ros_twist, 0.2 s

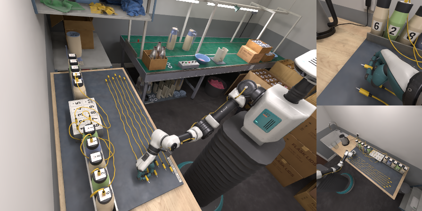R 638 -165 34, 5 48 -88, 100 -9 1, 0, tips 18 37 105, 19 58 107, 7 44 63, -10 42 57, -22 41 51. Base. Camera 925 28 870, -54 -49 -68, -79 58 21

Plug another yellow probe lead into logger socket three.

twist: {linear: {x: 0.005, y: -0.009, z: 0.110}, angular: {x: -0.60, y: -0.31, z: 0.37}}
gripper: {position: 0.000}
thumb: {thumb_x: -0.001, thumb_y: -0.005, thumb_z: 0.005}
index: {index_x: -0.001, index_y: 0.010, index_z: 0.005}
middle: {middle_x: 0.000, middle_y: 0.004, middle_z: -0.005}
ring: {ring_x: 0.000, ring_y: 0.000, ring_z: 0.000}
little: {little_x: 0.000, little_y: 0.000, little_z: 0.000}
cmd_vel: {linear: {x: 0.000, y: 0.000}, angular: {z: 0.00}}
